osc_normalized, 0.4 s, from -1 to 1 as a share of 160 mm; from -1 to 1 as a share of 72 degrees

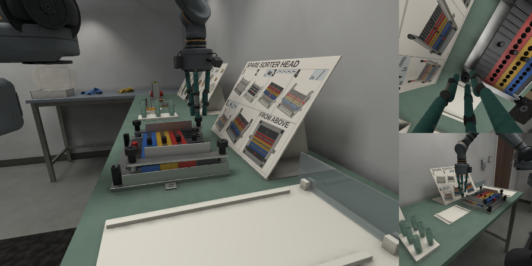R 611 6 103, 1 0 -100, -75 -66 -1, 32. Base. Camera 136 -510 248, 65 70 -30, 73 -69 -2

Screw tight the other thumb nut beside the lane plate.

[-0.001, -0.002, -0.071, -0.004, 0.003, 0.356, 0.50, 0.000, 0.000, 0.000]
